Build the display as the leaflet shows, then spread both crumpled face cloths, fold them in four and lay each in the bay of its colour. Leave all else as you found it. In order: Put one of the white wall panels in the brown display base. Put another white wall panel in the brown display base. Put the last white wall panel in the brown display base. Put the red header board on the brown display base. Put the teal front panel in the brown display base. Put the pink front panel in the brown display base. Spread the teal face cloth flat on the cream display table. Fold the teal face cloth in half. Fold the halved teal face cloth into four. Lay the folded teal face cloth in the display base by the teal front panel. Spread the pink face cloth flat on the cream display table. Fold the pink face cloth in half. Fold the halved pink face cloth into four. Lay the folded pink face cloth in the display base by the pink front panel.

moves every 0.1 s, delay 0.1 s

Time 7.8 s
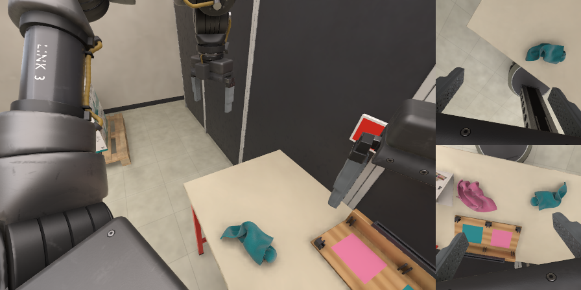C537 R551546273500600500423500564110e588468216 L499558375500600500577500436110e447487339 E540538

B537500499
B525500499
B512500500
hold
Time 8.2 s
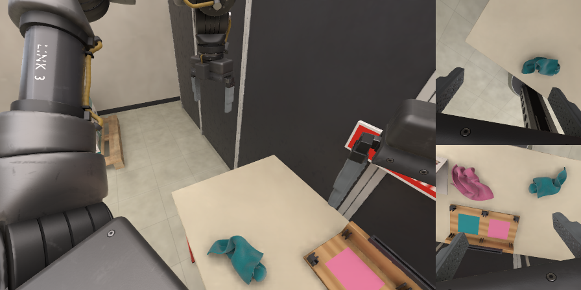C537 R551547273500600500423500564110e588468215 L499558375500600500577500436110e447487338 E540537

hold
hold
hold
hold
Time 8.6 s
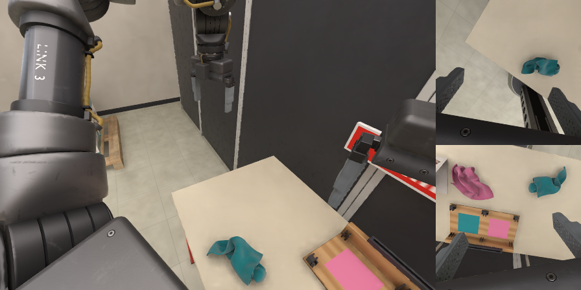C537 R551546273500600500423500564110e589468217 L499557375500600500577500436110e448487340 E540538

hold
hold
hold
hold
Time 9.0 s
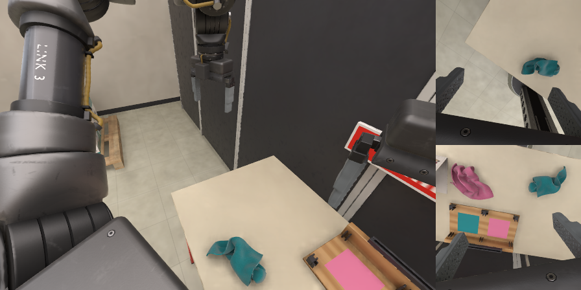C537 R551546273500600500423500564110e588468216 L499558375500600500577500436110e447487339 E540538

E491502
E470506
E440512
E408519
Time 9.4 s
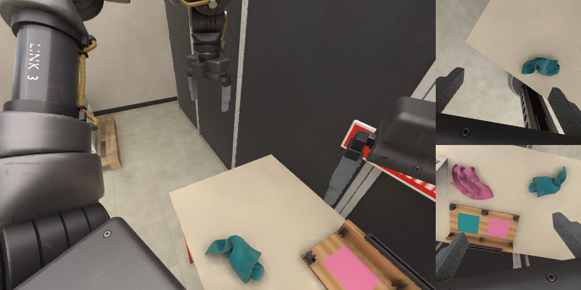C538 R550546275500600500421500562110e589468220 L494557375500600500579500439110e444487338 E538538

E379525
E357530
E343532
E338533
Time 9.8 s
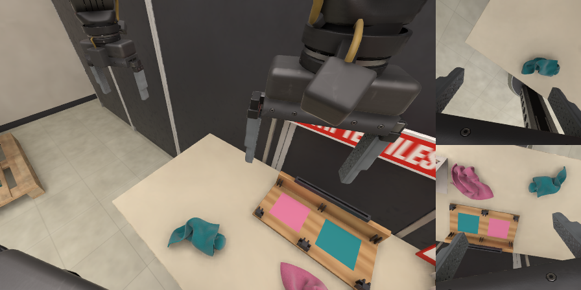C543 R524544291500600500402500521110e584466258 L431555358500600500598500479110e402485302 E512543

E342533
E356530
E378525
E408519
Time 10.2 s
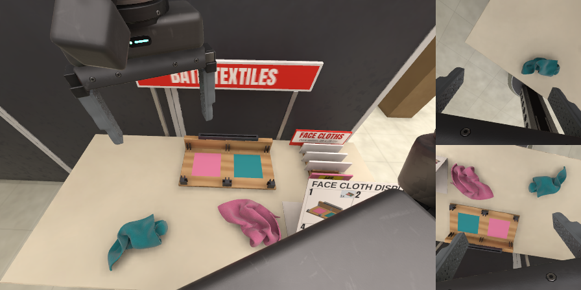C551 R481541293500600500410500456110e548463303 L366552287500600500590500544110e378482225 E474551

E442512
hold
hold
hold
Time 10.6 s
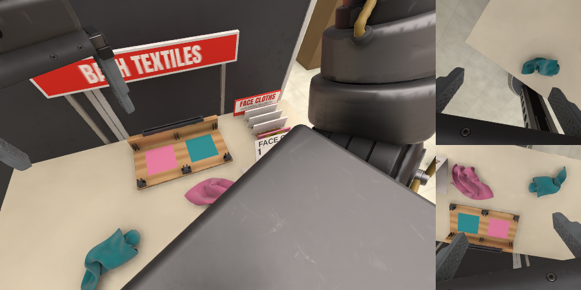C555 R462540284500600500428500430110e522462315 L355551242500600500571500570110e385481187 E456555

hold
hold
hold
R504505507500507500496
R507511514500516500489
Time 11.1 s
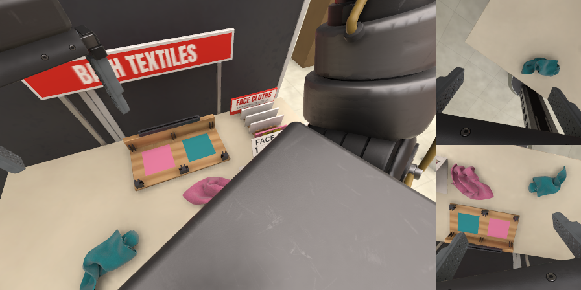C555 R461540283500600500429500429110e521462315 L355551240500600500570500571110e386481185 E455555

R512517523500525500500
R514520529500531500493
R516523532500534500500
R516524532500535500493
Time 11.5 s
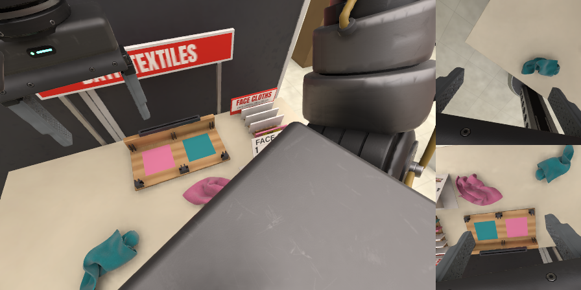C555 R466547293500600500408500460092e523465324 L355551240500600500570500571110e386481185 E455555

R516523531500534500500e513513525
R516523530500535500492
R516523530501535500500
R516523531501534500493
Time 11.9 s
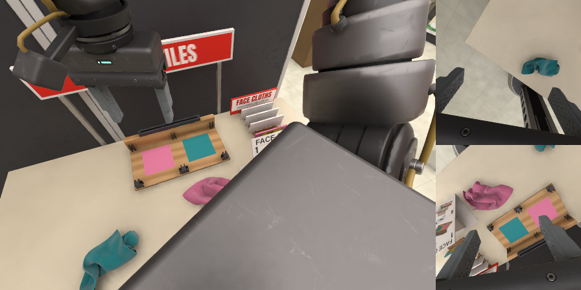C555 R472555304500600500400500502077e528471335 L355551240500600500570500571110e386481185 E455555

R516523531500534500500
R516524531500534500493e515515521
R516523531500534500500e515515519
R516523531501534500493e515516519
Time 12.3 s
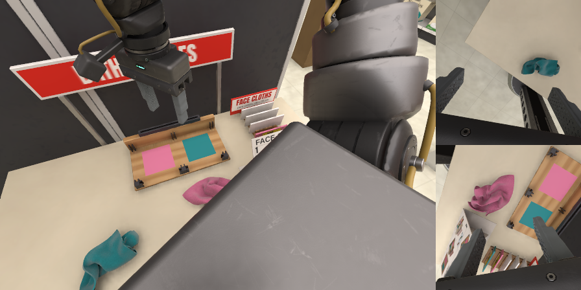C555 R479566318500600500415500553063e533478344 L355551240500600500570500571110e386481185 E455555

R516523530501534500500e515518519
R516523531500535500493e515519518
R516523531500535500500e516519518
R516523530500534500494e516520517
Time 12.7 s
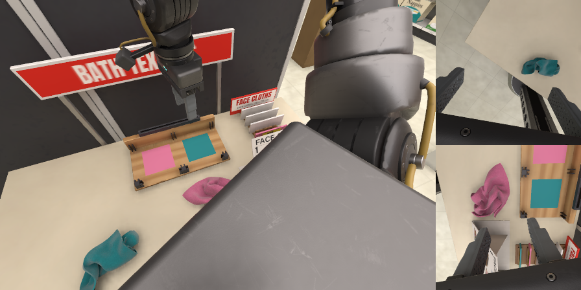C555 R485576331500600500451500587049e540485353 L355551240500600500570500571110e386481186 E455555

R517524530501534500500e517521516
R517523529501534500496e518520514
R519523528501535500500e519521514
R520523527500535500497e520521512
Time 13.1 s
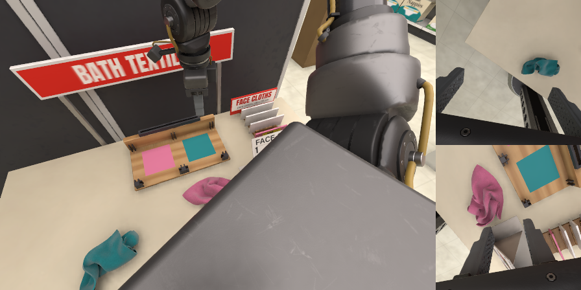C555 R491584341500600500491500600039e547493359 L355551240500600500570500571110e386481185 E455555

R521523526500535500500
R521523525501534500500
R522523524501534500500
R523523523500534500500
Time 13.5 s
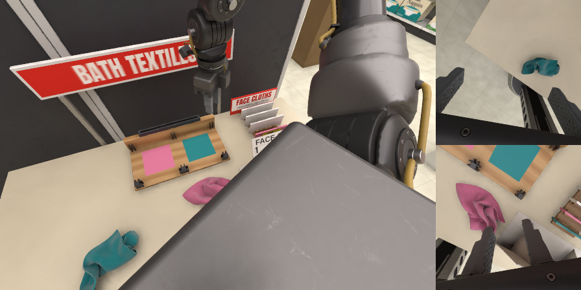C555 R499594352500600500540500592036e556503364 L355551240500600500570500571110e386481185 E455555

R524523523500535500500
R525523522501535500500e524520504
R525523521501534500500
R525523521500534500500e526528503
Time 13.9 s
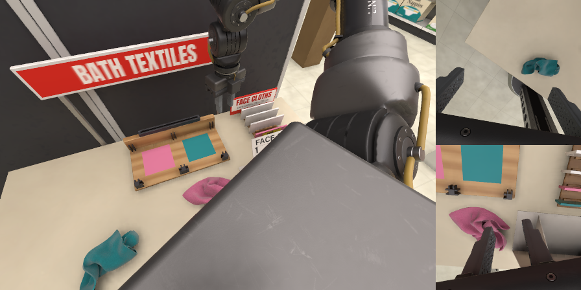C555 R510605362500600500582500557036e565512367 L355551240500600500570500571110e386481185 E455555

R525523520500534500500e526531502
R526524521500534500500
R526523521501534500500
R526523521501534499500
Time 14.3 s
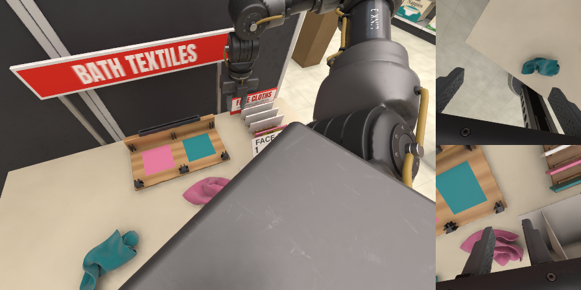C555 R519613370500600499598501519036e576523367 L355551240500600500570500571110e386481185 E455555

R525523520501534499500
R525523520500534500500
R525523520500534500500
R525523521500534500500e518523495
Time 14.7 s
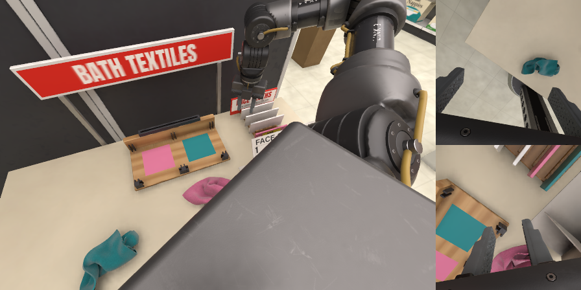C555 R531624379500600499594500465036e585532366 L355551240500600500570500571110e386481185 E455555

R526524521501535500500e515523495
R526523521501535500500e515519494
R525523521501534500500e512515495
R524522520500532500500e507514497
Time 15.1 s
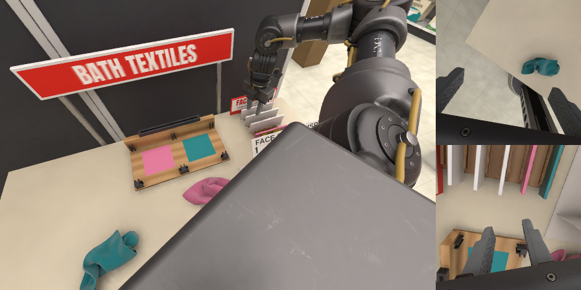C555 R541633388500600500566500425036e591540364 L355551240500600500570500571110e386480185 E455555

R520518517500527500500
R515513512500520500500
R508507506501511500500
hold
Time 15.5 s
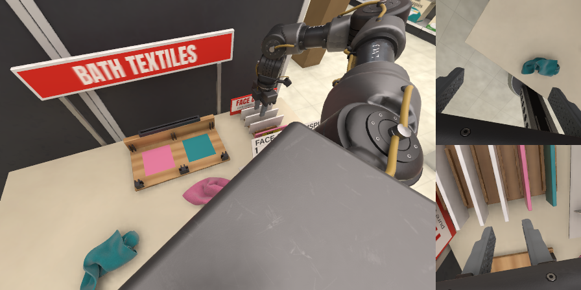C555 R548641394500600499538499408036e593545363 L355551240500600500570500571110e386481185 E455555

R500500500
R499500500500500500500
hold
hold
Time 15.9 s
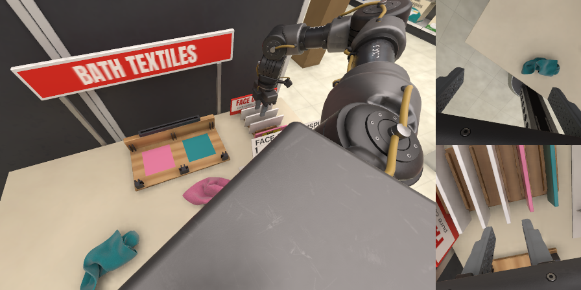C555 R549641394500600500535500406036e593545363 L355551240500600500570500571110e386481185 E455555

R507508503e502505499
R515516506e504510499
R522525509e504512498
R524528511
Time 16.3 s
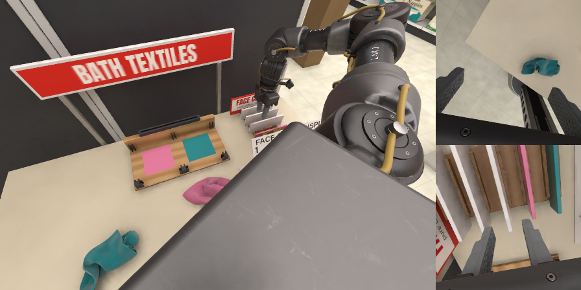C555 R552644396500600500535500406036e594547363 L355551240500600500570500571110e386481186 E455555

R524531511
R520530510
R514529506
R508526504
